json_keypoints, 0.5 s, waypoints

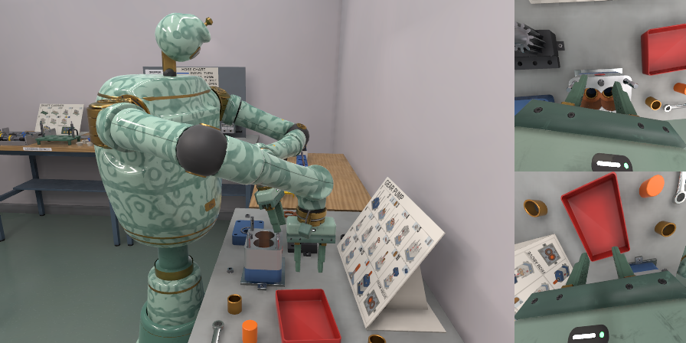R 482 -123 154, 0 0 -100, -95 -32 0, 42. L 343 66 159, 30 2 -95, 5 -100 0, 47. Base. Camera 657 -895 621, -36 89 -28, 93 37 0
{"right": {"points": [481.4, -123.2, 273.8, 511.4, -112.6, 153.9, 452.3, -132.7, 153.6]}, "left": {"points": [307.4, 63.4, 273.3, 344.8, 32.4, 158.7, 341.5, 98.8, 158.9]}, "base": [0.0, 0.0, 0.000]}

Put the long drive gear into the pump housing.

{"right": {"points": [481.1, -122.9, 273.7, 511.1, -112.4, 153.9, 452.0, -132.4, 153.6]}, "left": {"points": [323.9, 145.3, 335.1, 352.7, 116.4, 217.4, 344.4, 182.4, 217.9]}}
